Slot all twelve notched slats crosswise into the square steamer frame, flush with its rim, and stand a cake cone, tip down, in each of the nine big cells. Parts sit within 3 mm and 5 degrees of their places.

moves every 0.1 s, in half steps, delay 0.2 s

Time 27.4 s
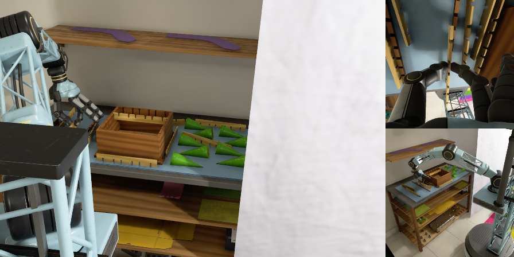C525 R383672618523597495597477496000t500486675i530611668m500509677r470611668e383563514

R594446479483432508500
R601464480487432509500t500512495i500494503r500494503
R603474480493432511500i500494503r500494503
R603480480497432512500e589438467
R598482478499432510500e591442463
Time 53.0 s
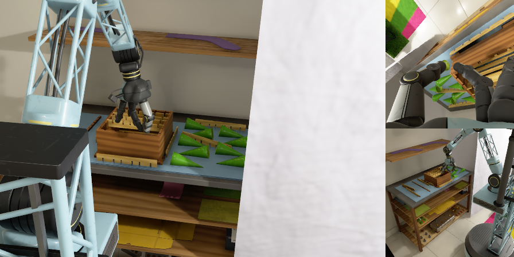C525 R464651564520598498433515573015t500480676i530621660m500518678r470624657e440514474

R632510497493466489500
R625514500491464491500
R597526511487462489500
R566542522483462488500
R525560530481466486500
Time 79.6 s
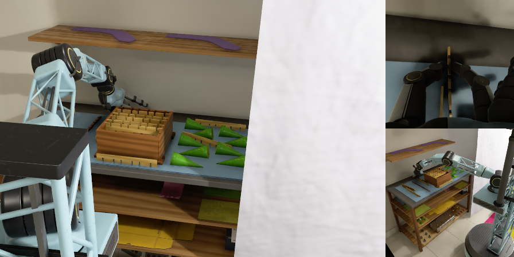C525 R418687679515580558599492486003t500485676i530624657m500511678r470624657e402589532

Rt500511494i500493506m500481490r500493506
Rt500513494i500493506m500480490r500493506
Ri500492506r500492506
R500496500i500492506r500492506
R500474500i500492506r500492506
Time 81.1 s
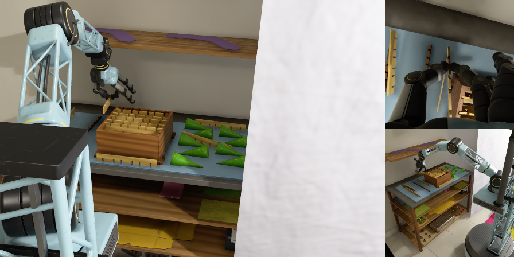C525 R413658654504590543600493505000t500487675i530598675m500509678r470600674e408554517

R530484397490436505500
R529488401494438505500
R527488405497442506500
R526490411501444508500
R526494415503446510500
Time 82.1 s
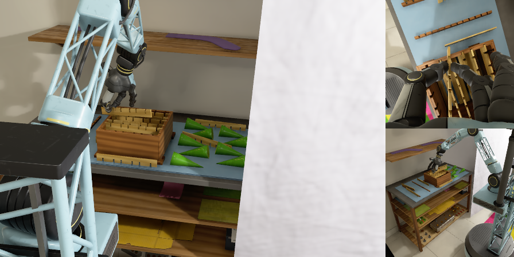C525 R425651604464590523547497588000t500487675i530595677m500509678r470594676e453527490

R510524455507472509500
R506532477503484506500
R501526494
hold
R502500498
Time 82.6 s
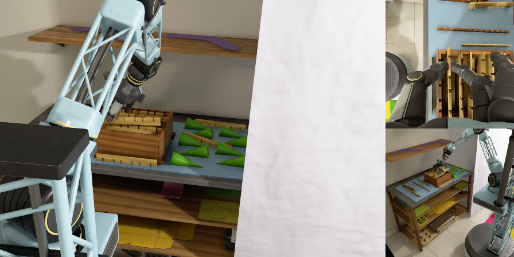C525 R428655590450585517519492598000t500487675i530595677m500509678r470594676e468528484

hold
hold
R500504500
R502510500500502502500
R504514502500504502500
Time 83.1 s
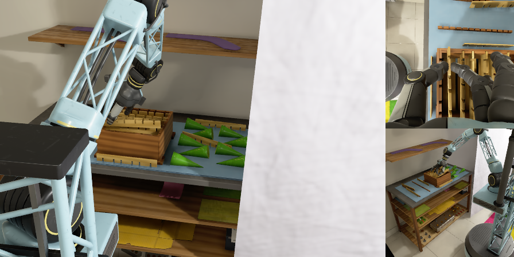C525 R428656590450585516519492598000t500487675i530595677m500509678r470594676e469529485

R504514500
R498510500
R492506501
hold
R498502500502500502500
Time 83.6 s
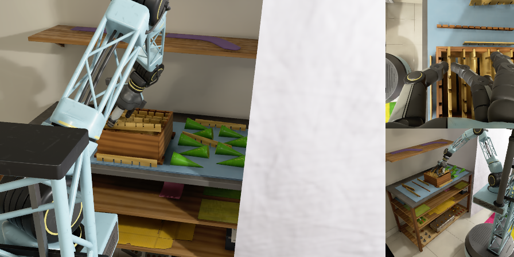C525 R429659590449584517521492598000t500487675i530595677m500509678r470594676e471530486

R502504500503500506500
R504506498501500512500
R504504498501500510500
R504502500501500506500
hold
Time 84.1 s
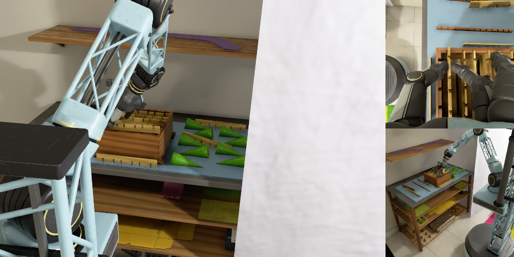C525 R428660590446582518521492597000t500487675i530595677m500509678r470594676e474532486

hold
Rt500509497m500486494
Rt500503499m500496498
Rt500499500m500501500
hold
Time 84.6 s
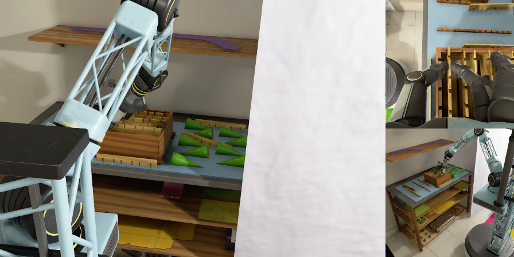C525 R428660590444580518521492597000t500487675i530595677m500509678r470594676e476533486

Rt500499500
Rt500499500m500500499
Rt500496500i500502499m500503500r500502499
Rt500493500i500512493m500507500r500512494
Ri500518490r500520489
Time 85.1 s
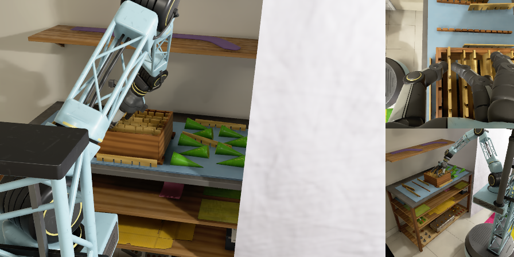C525 R429660590444580518521492597003t500485676i530595677m500511678r470594676e476533486

Rt500497500i500520488m500504500
R500494500i500518488r500514491
R500468500t500501500i500512491r500511492
R500444500i500508494r500510492
R498440500
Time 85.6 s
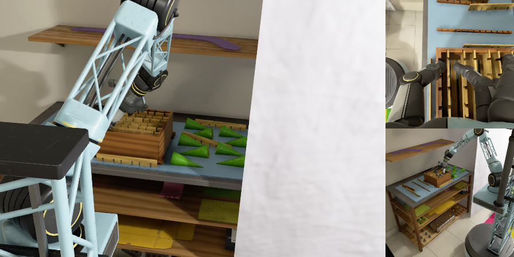C525 R428660590444580518521492597016t500479676i530616664m500518678r470614665e476533486

R498454500i500502498
R500474500
Ri500501499
hold
hold
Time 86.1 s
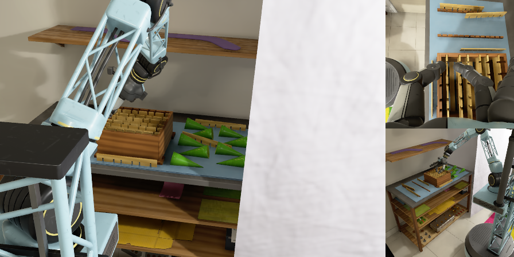C525 R428648590444581519521492597015t500480676i530624658m500518678r470624657e472527481

B501500500
B510500500
B524500501
B539500501
B550500501
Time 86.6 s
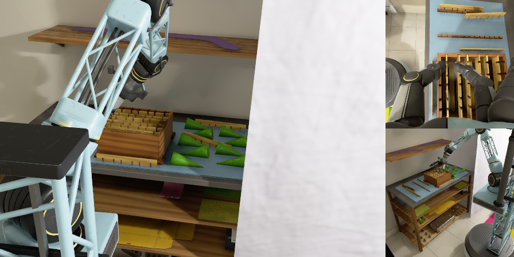C525 R429648591444580519521492597015t500480676i530624657m500518678r470624657e472527482

R500500502 B556500501
B556500501
B551500501
B541500501
B527500501
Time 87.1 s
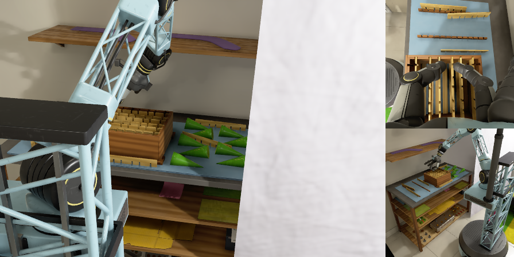C525 R430648617444580518521492598015t500480676i530624657m500518678r470624657e475527508

hold
hold
hold
hold
hold
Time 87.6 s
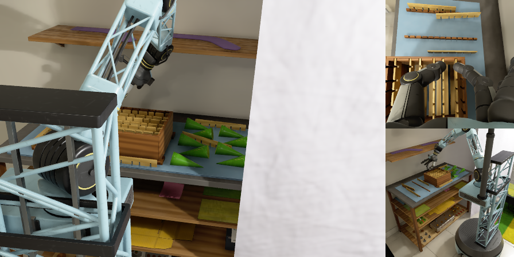C525 R431648629443580518520493598015t500480676i530624657m500518678r470624657e475527520

hold
R484502500494506497500
R464508499487514493500
R442512498483524488500e447484509
R429514497480530484500e445486509
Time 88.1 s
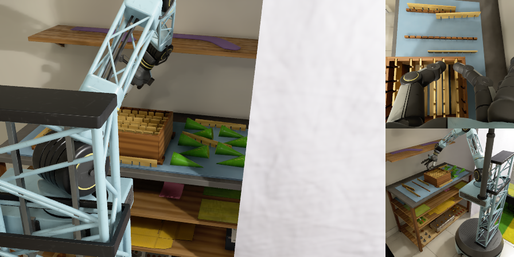C525 R430648629444581518522494597015t500480676i530624657m500518678r470624657e474527521

R425516497478534482500e439490514
R421516498478534482500e433492516
R423516497480534482500e429494519
R425518497482536482500e428498521
R423518497484538481500e428502521
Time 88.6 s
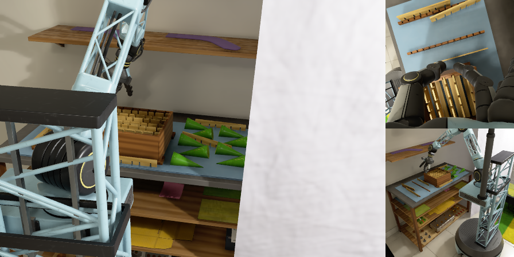C525 R412652628460591515547507588015t500480676i530624657m500518678r470624657e459524524

R423518497484538481500e428506523
R426520499486538481500e430512527
R428522499488536483500e434516528
R430524499488536483500e434520528
R431524497488536483500e426520525
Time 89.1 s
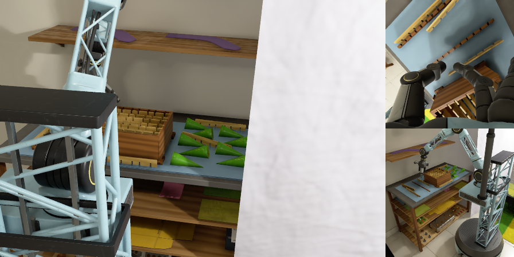C525 R393658628480597510575509565015t500480676i530624657m500518678r470624657e441525530

R429526497491536485500
R429526497492538485500
R429528497494538482500
R424530499494540480500
R419534498496542480500
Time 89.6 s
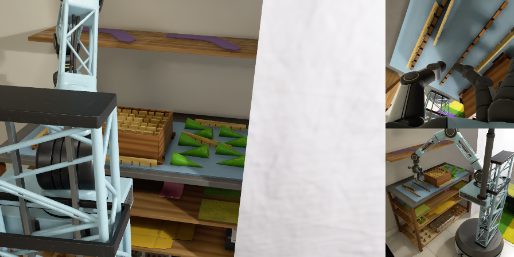C525 R375664627497600504594501535015t500480676i530624657m500518678r470624657e420531537

R421534498496542480500
R425532497498540480500
R436528498500534484500e425552513
R453520496501524488500e449538509
R474510499501514492500
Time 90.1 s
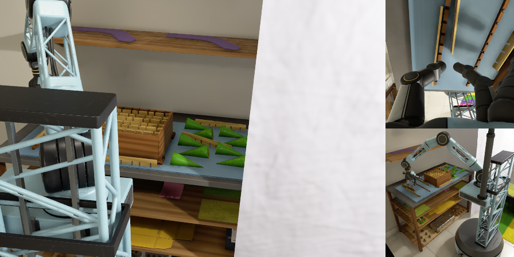C525 R355673626515599497599485498015t500480676i530624657m500518678r470624657e394544542

hold
hold
hold
hold
R500526500
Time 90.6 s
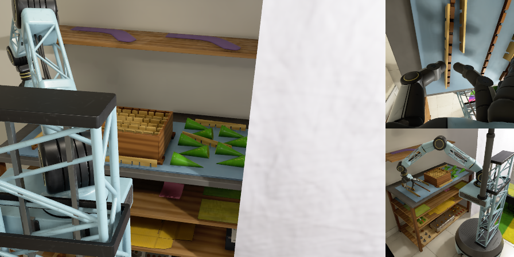C525 R348676626521598496597478486015t500480676i530624657m500518678r470624657e386550543

R502550502500502500500
R502558500
R500544500
R500524498
hold
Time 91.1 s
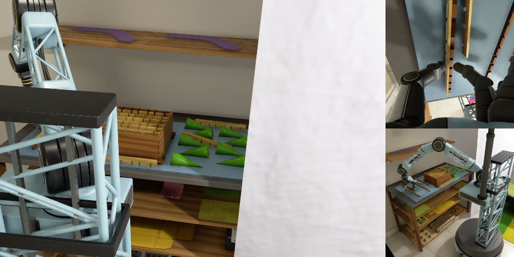C525 R348684626521598496596478485015t500480676i530624657m500518678r470624657e384554546

hold
R500498500
Rt500502500m500499500
Rt500505500m500495500
Rt500505500
Rt500505500m500495500
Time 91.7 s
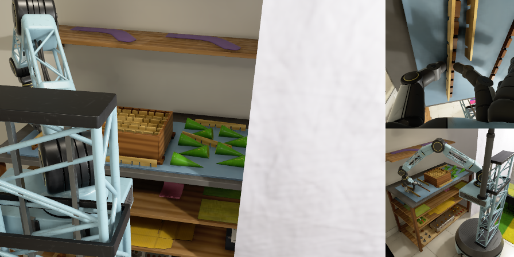C525 R348687626521598496597478485014t500480676i530624657m500518678r470624657e383555547

Rt500505500m500495500
Rt500505500m500495500
Rt500501500m500499500
Rt500505497i500498502m500492496r500498502
Rt500509495i500493506m500485492r500493506
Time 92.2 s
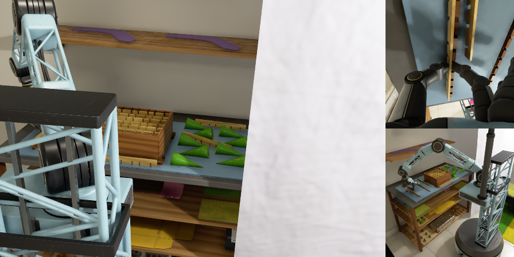C525 R348687626521598496597478485002t500486676i530624657m500512679r470624657e383555547

Rt500513494i500493506m500480490r500493506
R500494500i500492506r500492506
R500472500i500492506r500492506
R506448499i500492506r500492506
R531432493500498502500i500492505r500492505
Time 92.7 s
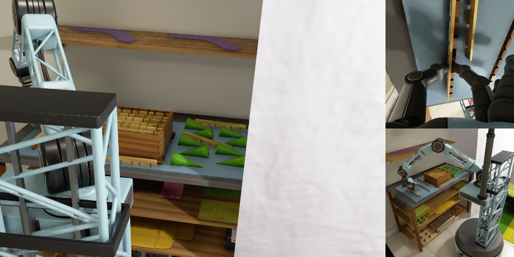C525 R348687626521598496597478485000t500488675i530618663m500510677r470617663e384555546

R563430488500496504500i500492505r500492505e556436475
R595434485501498506500i500492505r500492505e576428471
R617444481501500506500i500492505r500492505e581428466
R625454480501500506500i500492504r500492504
R627456480499500506500
